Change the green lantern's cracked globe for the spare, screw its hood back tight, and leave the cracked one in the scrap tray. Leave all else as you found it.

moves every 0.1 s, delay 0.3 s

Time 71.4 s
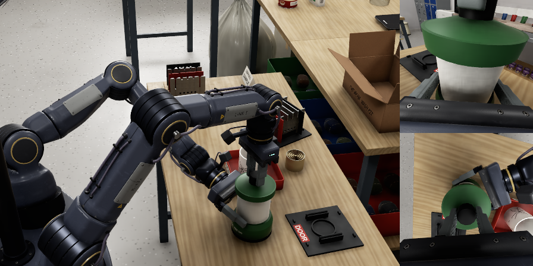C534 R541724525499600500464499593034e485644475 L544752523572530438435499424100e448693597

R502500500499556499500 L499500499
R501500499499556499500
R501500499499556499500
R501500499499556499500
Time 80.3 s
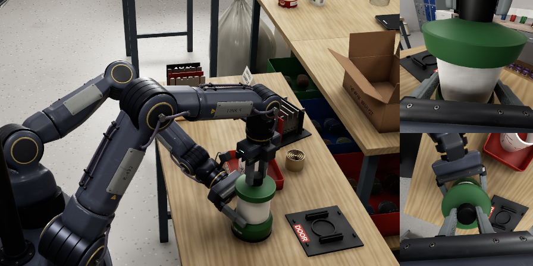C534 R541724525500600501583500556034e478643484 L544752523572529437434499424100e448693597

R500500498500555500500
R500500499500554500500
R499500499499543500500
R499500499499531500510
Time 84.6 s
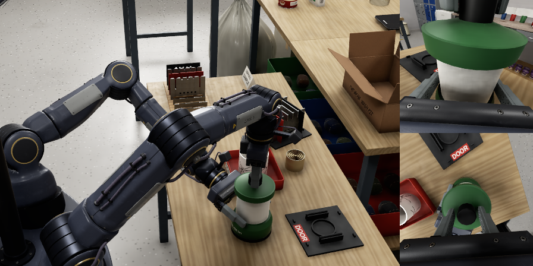C534 R542725525500600499488499401044e495650465 L544752523572530437434499425100e448692597

R499499500501469500460
R500499500500482500460
R499500500500491500460
hold
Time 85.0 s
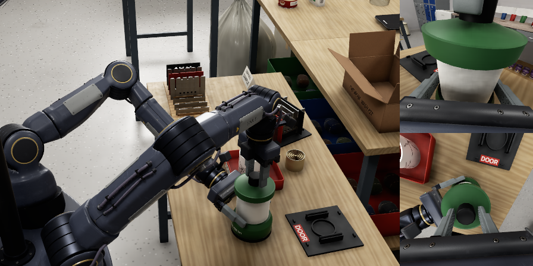C534 R542725525500600500559500419044e498652462 L544752523572530437434499425100e448692597

R499499499500500500460
R500499499500500500490
R500499499500500500490
R500499499500501500490
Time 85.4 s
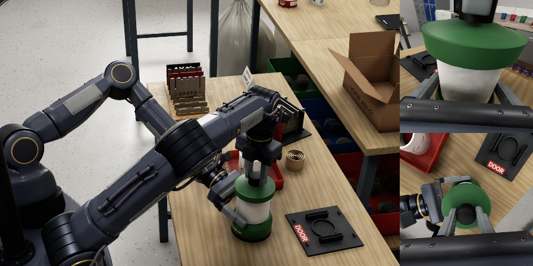C534 R541725525500600500573500431035e498652461 L544752523572530437434500425100e448692597

hold
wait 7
R500499499500523500500
R500499499500546500500
R500499499500555500500
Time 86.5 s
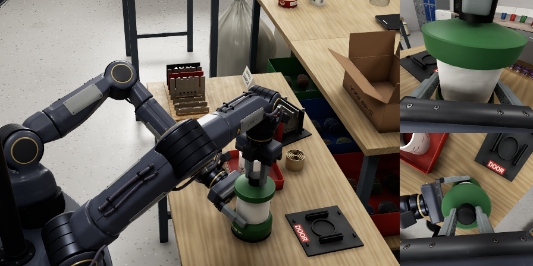C534 R541725525500600500573500431034e498652461 L544752523572530437434499425100e448692597

R500499499500556500500
R499499499500557500500
R499499500500556500500
R499499500500555500500
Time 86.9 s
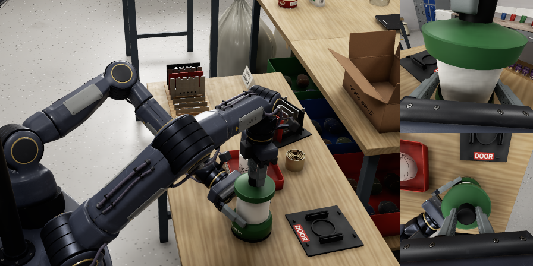C534 R542725525500600500527500404034e496651463 L544752523572530437434499425100e448692597

R500499500500555500500
R500499500500555500500
R500499501500557500500
R500499501500555499500
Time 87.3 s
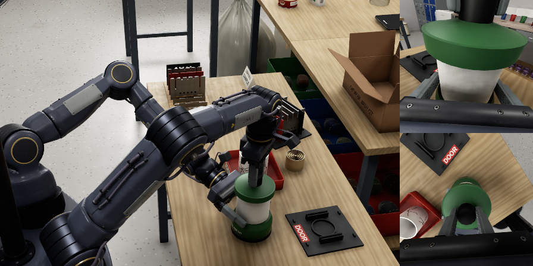C534 R542725525500600500445500416034e493648466 L544752523572529437434499425100e448693597

R500499501500556499500
R500499501500556500500
R500499501500555500500
R500500501500555499500
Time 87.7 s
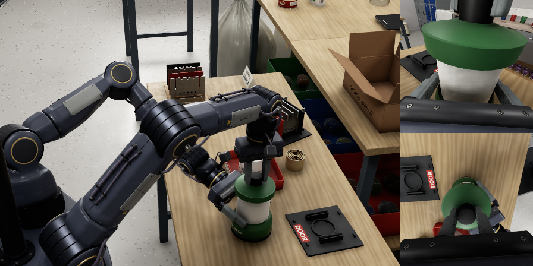C534 R541725525499600500401499484034e490646469 L544752523572529437435499424100e448693597

R500500501500555499500
R501500501500555499500
R501500501500556499500
R501500500500555499500e491499514
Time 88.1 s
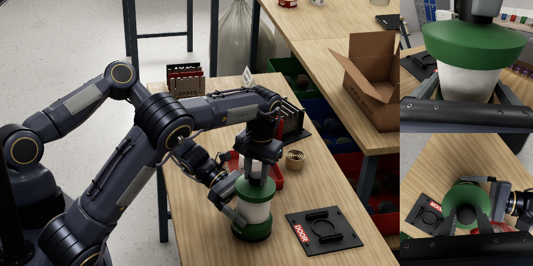C534 R541725525499600500422499563034e487645473 L544752523572529437435499424100e448693597

R501500500500555499500
R501500500500556499500
R501500500500556499500
R501500499500556499500
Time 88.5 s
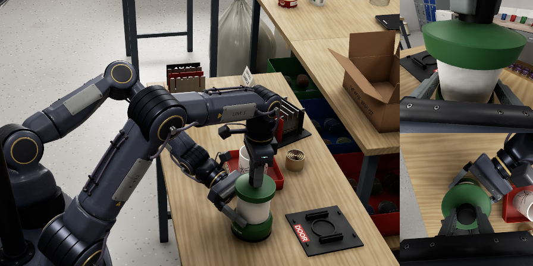C534 R541725525499600500494500600034e483643478 L544752523572529437435499424100e448693597

R501500499500556499500
R501500499499555499500
R501500499499552499500
R501500499500537499500
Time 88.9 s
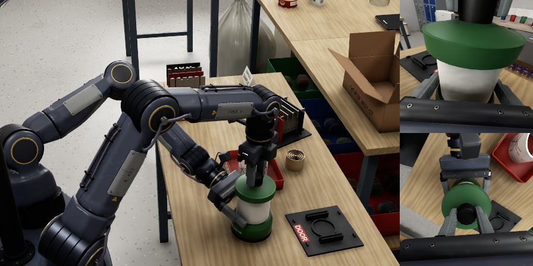C534 R541725525499600501571500571034e479643483 L544752523572529437434499425100e448693597

R500500499500519499500
R500499499500515499500
R500499499500517499500
R500499498500518499500
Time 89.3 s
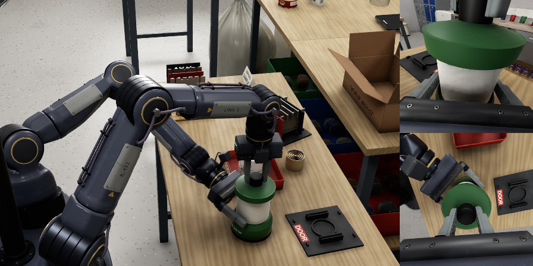C534 R541725525500600500600500507034e476643488 L544752523572529437434499425100e448693597

R500499498500519499500
R500499499500520500500
R500500499499520500500
R500500499499514499500
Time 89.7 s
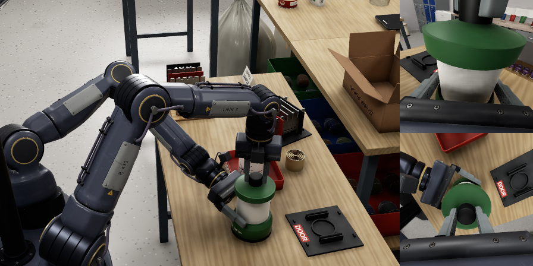C534 R541725525500600500598500483034e475643489 L544752523572529437434500425100e448693597

R500499499500507499500
hold
hold
R499499499500500500500 L499499499500500500500
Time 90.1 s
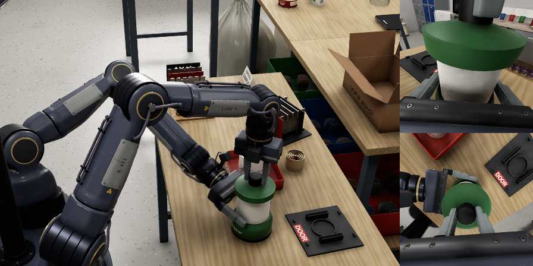C534 R541725525500600500591500460035e474644491 L544752523571529436434499425100e448692597

hold
hold
hold
R499499499500500500535 L499499499500500500510
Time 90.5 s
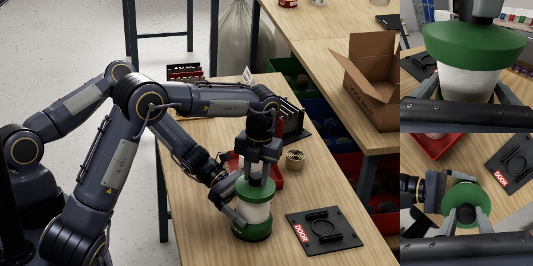C534 R541725525500600500591500458034e474644491 L544752523571529436434499425100e448692597

hold
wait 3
R499500500
R499496500500500500540 L498498501
R499487499500501500500 L494493504501499500500
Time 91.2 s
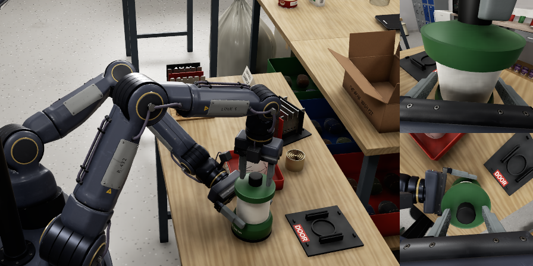C534 R542725525500600500591500458067e474644491 L544752523571529436433499425110e448692597

R498475497 L487490509
R492465494 L479491516
R485460491 L473490522
R479461487 L467488527
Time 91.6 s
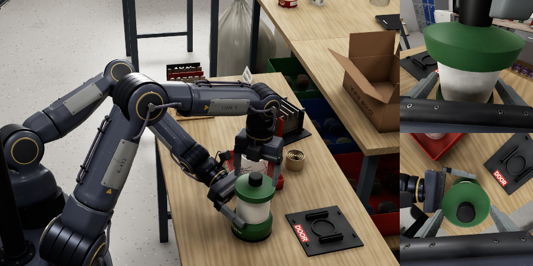C534 R542723525500600500591500458098e474643491 L544751524572530437434500425110e447691598

R479468486 L466484527
R483476488 L468480526
R489485492 L472479522
R494493496500500500500 L480483516
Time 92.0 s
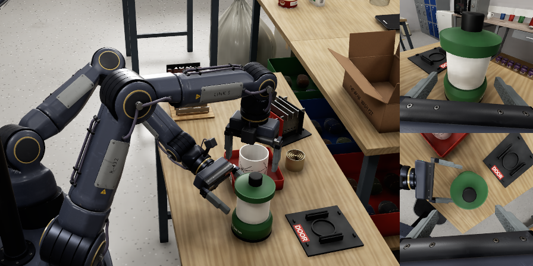C534 R536707522500600500591500458109e468638484 L533747533572530437434500425110e437684605

L488489509
L495495503
L498498500
hold
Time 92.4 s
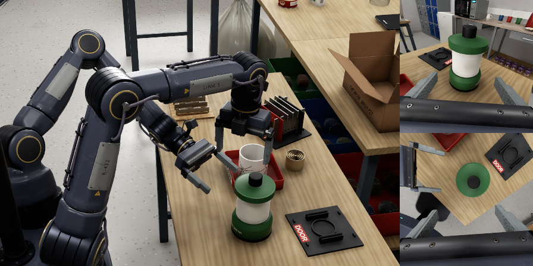C534 R531700518500600500591500458109e463634479 L521739543572530437434500425110e424672607

hold
L499500499
hold
hold
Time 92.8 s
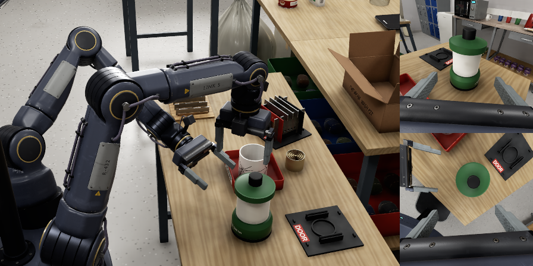C534 R531700518500600500591500458109e463634479 L520737544572530437434500425110e422671607

hold
hold
hold
hold
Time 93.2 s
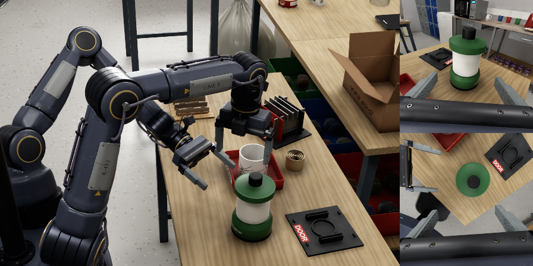C534 R531700518500600500591500458109e463634479 L520738544572530437434500425110e422671607

hold
hold
hold
hold
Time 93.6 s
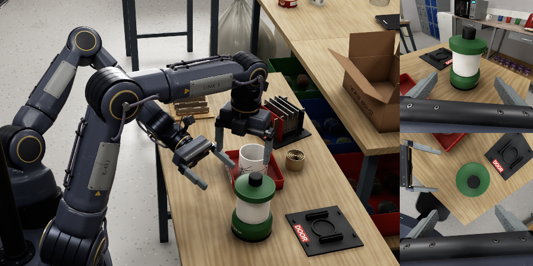C534 R531700518500600500591500458109e463634479 L520738544572530437434500425110e422671607

done
